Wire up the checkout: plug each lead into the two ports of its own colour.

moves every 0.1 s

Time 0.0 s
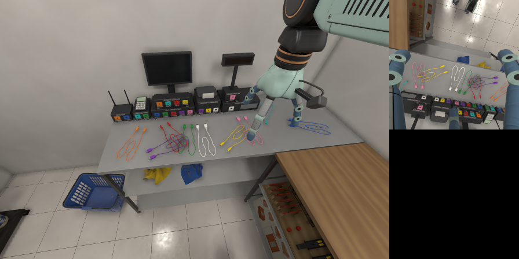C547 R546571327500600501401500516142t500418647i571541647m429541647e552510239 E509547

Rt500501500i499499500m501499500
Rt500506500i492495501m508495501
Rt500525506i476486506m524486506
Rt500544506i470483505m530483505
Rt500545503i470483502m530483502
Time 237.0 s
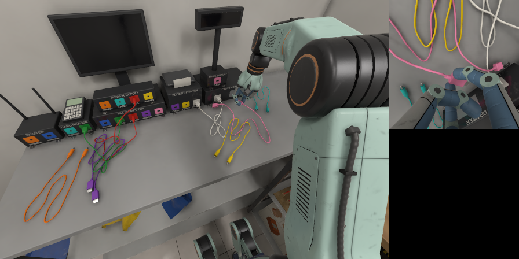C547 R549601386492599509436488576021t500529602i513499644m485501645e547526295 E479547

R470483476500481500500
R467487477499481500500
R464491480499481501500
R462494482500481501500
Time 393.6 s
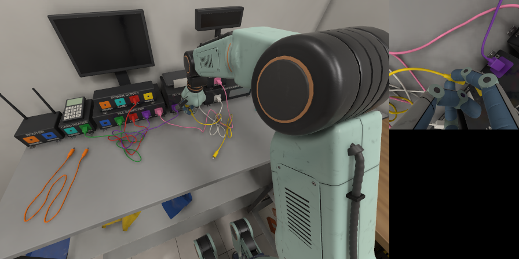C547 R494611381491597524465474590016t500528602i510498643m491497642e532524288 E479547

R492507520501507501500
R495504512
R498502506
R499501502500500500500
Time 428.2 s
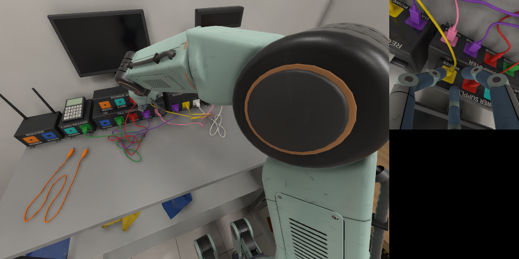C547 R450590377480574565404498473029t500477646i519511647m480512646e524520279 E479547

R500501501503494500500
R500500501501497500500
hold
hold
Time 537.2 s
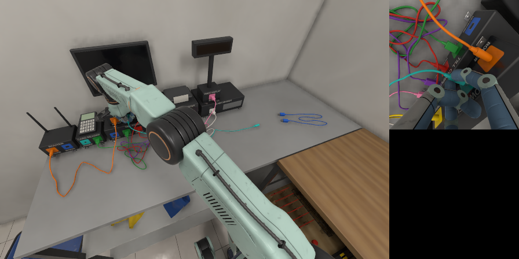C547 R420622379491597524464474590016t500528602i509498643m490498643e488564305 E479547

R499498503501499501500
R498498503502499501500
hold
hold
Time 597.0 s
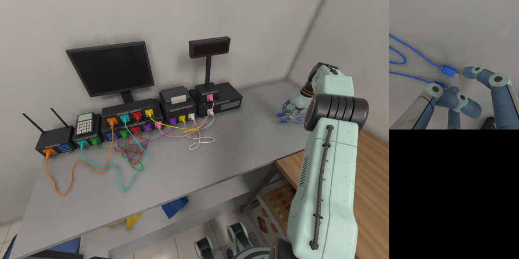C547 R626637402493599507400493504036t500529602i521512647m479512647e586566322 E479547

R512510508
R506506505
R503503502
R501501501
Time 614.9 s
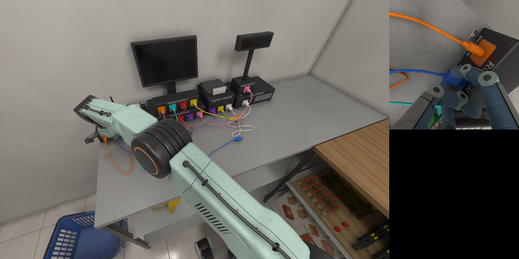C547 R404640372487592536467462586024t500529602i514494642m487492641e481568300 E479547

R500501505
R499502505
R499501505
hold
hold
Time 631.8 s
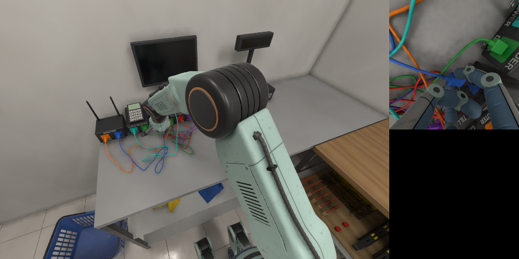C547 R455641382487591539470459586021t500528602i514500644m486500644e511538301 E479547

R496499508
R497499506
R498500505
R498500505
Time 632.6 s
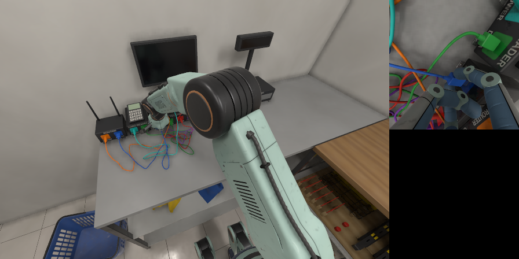C547 R453641387485590540470457585021t500529602i514500644m486499644e509541303 E479547

R499500504503500501500
R498500503
hold
R499500502501500500500
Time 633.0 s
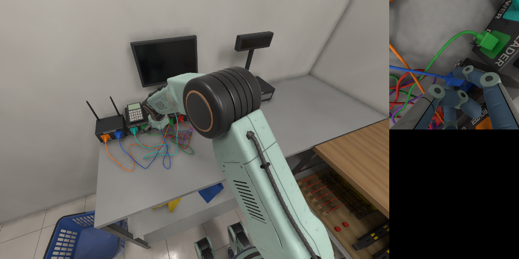C547 R453641388485589543471455584022t500528602i514498643m486497643e509541303 E479547

hold
hold
R499500503501499500500
R498499505503499501500
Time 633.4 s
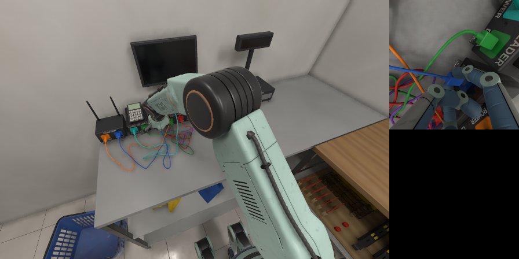C547 R453641388484588544470453583022t500529602i514498643m486496643e509541303 E479547

R497499505504500501500
R497499505504500501500
R498498505503500501500
R499497505502500501500
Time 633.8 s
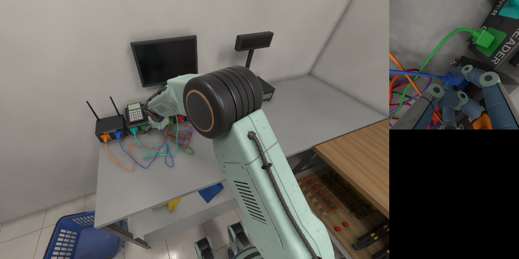C547 R453640389483586548472449581022t500528602i514496643m486495642e509540302 E479547

R500499505
R500502505502499500500
R499504505502499500500
R497504504502500501500
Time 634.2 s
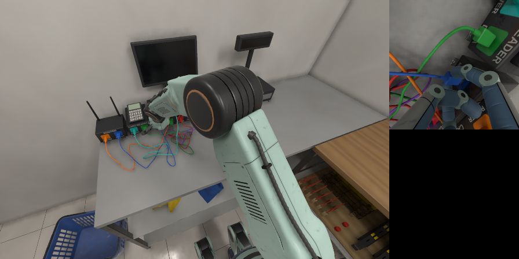C547 R453641390482585550471447580023t500528602i514495642m487494642e509540303 E479547

R496501504
R496499505501500500500
R498498505502500500500
R499497506502500501500
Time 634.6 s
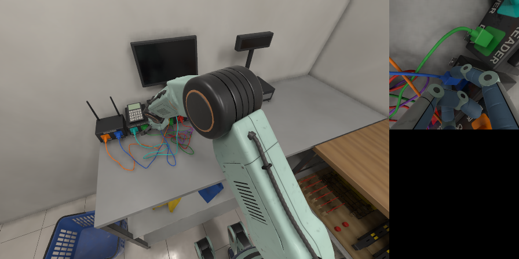C547 R452640390482583552472445579023t500529602i514494642m487492641e509540302 E479547

R500499506
R500502507
R499503506501500500500
R497502505
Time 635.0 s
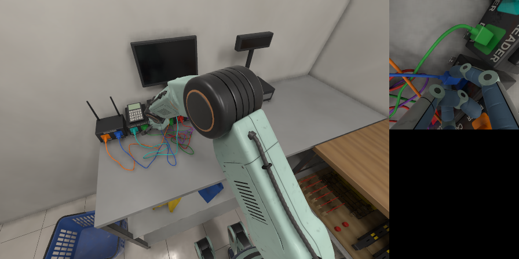C547 R452641391481583553473444578024t500528602i515493641m487492641e509540303 E479547

hold
R498500505
hold
hold
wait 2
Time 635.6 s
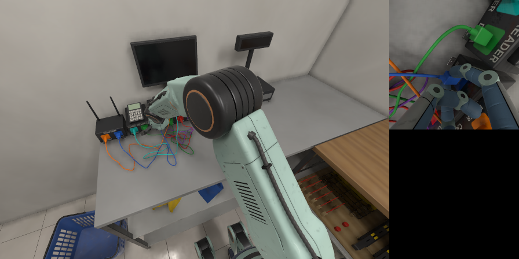C547 R452640391481583553473444578024t500529602i515493641m487491641e509540302 E479547

R499500504
R499499504
R500498505
R501499506
R501502506
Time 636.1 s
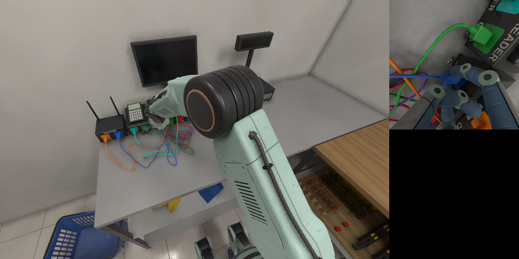C547 R453640391481583553473444578024t500528602i515492641m487492641e510540302 E479547

R499504505
R498505505
R497502505
R497499505
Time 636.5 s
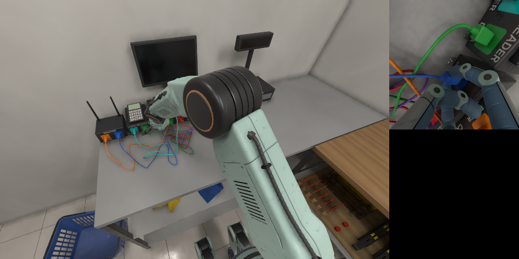C547 R452641391481583553473444578024t500529602i515492641m487491641e509540303 E479547

R498498505
R499497506
R500499506
R500502506
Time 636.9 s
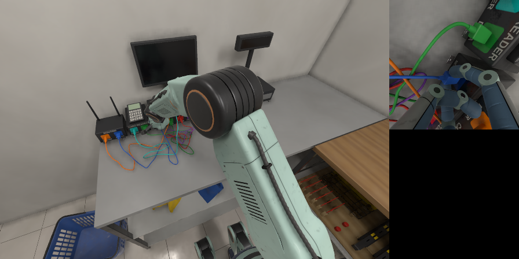C547 R452640391481583553473444578024t500528602i515492641m487491641e510540303 E479547

R499502505
R498502504
hold
R499500504
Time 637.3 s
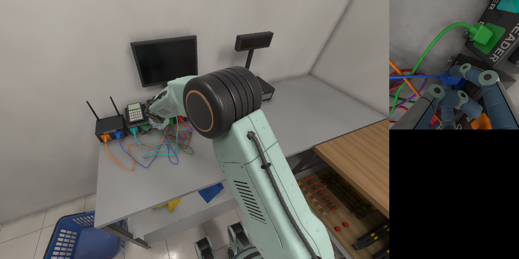C547 R452641391481583553473444578024t500529602i515492641m487492641e509541303 E479547

hold
hold
hold
R498501505
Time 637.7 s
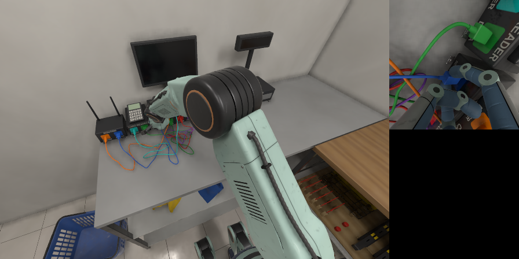C547 R452640391481583553473444578024t500529602i515492641m487492641e509540303 E479547

hold
R498499505
R499497506
R500499506
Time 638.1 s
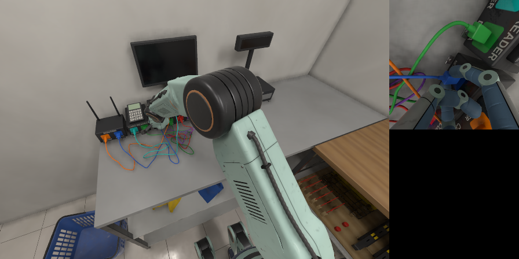C547 R452640392481583553473444578024t500528602i515492641m487491641e509540303 E479547

R501502506
R500503505
R498504505
R498503505
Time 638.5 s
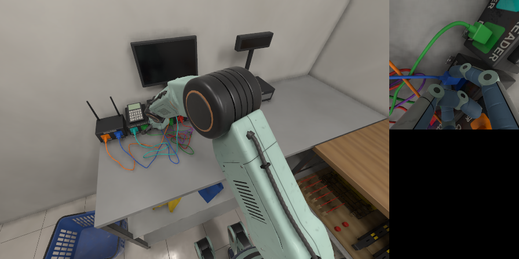C547 R452641392481583553473444578024t500529602i515492641m487491640e509541303 E479547

R497500505
R498499505
R499498506
R499499506
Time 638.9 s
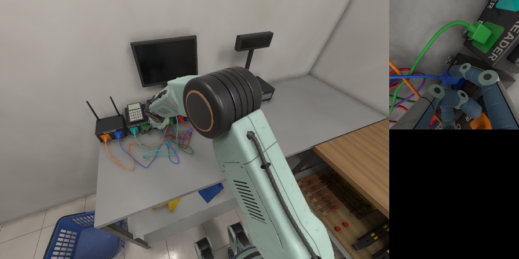C547 R452640392481583553473444578024t500528602i515492641m487491640e509541303 E479547

R499501506
hold
R499501505
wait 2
R499501504
R500501502
R501501500
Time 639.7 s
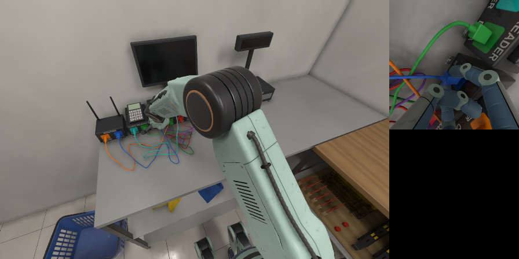C547 R452640392481583553473444578024t500529602i515492641m487492641e509540303 E479547

R502501498
R502501497
R502501497
hold
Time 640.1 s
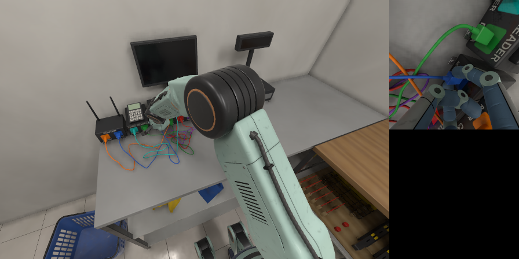C547 R453641390481583553473444578022t500528602i515496643m487496642e510539302 E479547

hold
hold
R501500500i511507498m488507498
Ri512507498
Ri512506497m488506497
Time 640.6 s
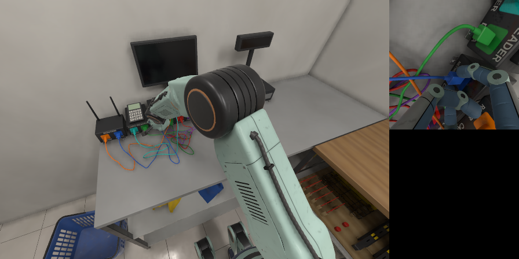C547 R453641390481583553473444578031t500529602i523503641m480502641e510539302 E479547

Ri513508500m486509500
Ri502507503m496508504
Ri496506505m501507506
Ri493504504m505504505
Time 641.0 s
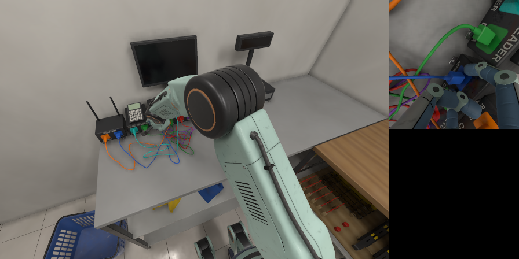C547 R453641390481583553473444578040t500529602i527510645m474511645e510539301 E479547

Ri494502503
Ri492504503m505502502
Ri491505503m506503502
Ri491507502m507504501
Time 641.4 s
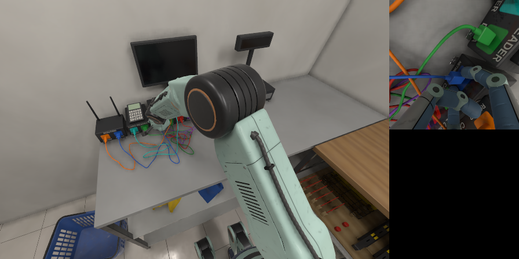C547 R453641390481583553473444578033t500528602i519510648m480511647e510539302 E479547

Ri494508500
Ri499510498m502505499
Ri503510497m498504499
R500499502
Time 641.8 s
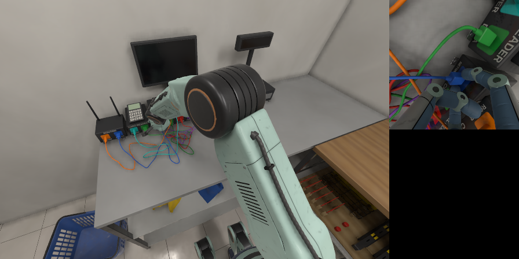C547 R453641389481583553472444578032t500529602i518512645m483512646e510539302 E479547

R500494499
R500489495
R497482486i504497503m497498501
R493476476i506490503
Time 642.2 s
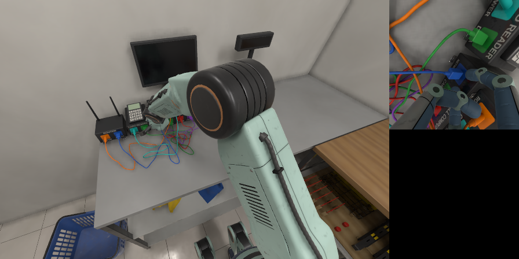C547 R453637386481583553473444578037t500528602i521518646m480514646e511536298 E479547

R491475469498499499500i503492502
R494484478i499498500
R498496492498500499500i497502499
Ri498502499
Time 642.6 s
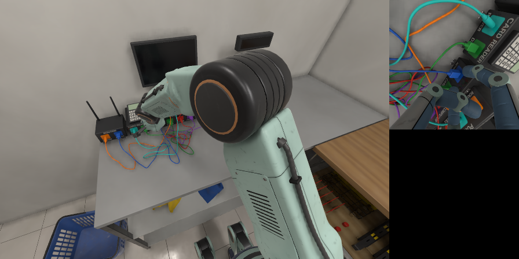C547 R451630378482584551472446579036t500529602i522511647m478512647e513531293 E479547

hold
hold
R498495491499500500500i500501500
R498490481497500499500
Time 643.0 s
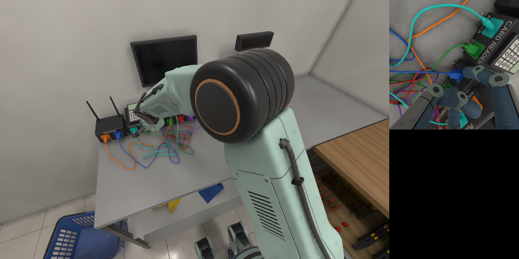C547 R450629375482585550472447580036t500528602i522512647m478512647e513530292 E479547

R501484470495500498500
R506480463494500498500
R510478461494499498500
R512479461493499497500
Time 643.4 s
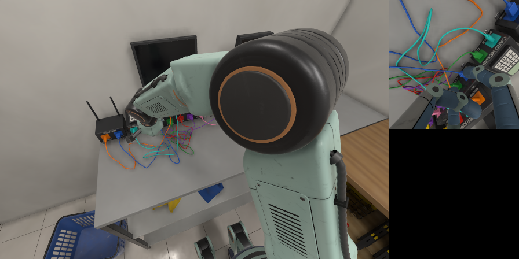C547 R453620359484589543469454584036t500528602i522512647m478512647e518523284 E479547

R513480461492500497500
R513481463493500497500
R512484468494500497500
R510487475495500498500
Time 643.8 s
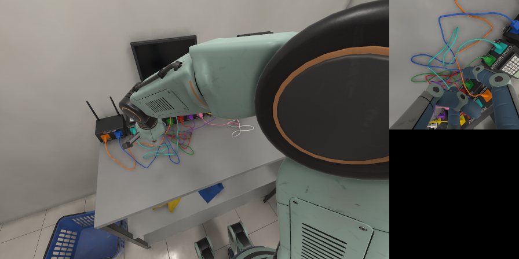C547 R459613344487593535468463587036t500529602i522512647m478512647e526517275 E479547

R506491483
R504495489498500499500
hold
R500499499
